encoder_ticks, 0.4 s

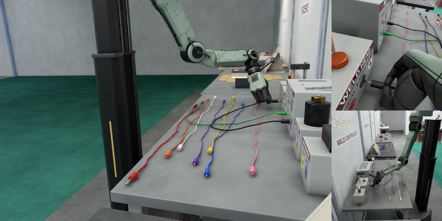R joints -35 21 67 -36 -96 147, 600 185 30, 44 4 -90, -22 -96 -15, 0, tips 22 44 129, 25 64 131, 8 54 76, -14 52 68. Torso joints 765. Base. Camera 410 -1217 364, -23 94 -25, 97 23 -5
1650,2291,2807,1643,953,3716,0,22,44,129,25,64,131,8,54,76,-14,52,68,765,0,0,2048

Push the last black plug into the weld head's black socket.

1658,2307,2782,1642,966,3714,0,23,51,126,26,58,128,8,54,76,-14,51,68,765,0,0,2048
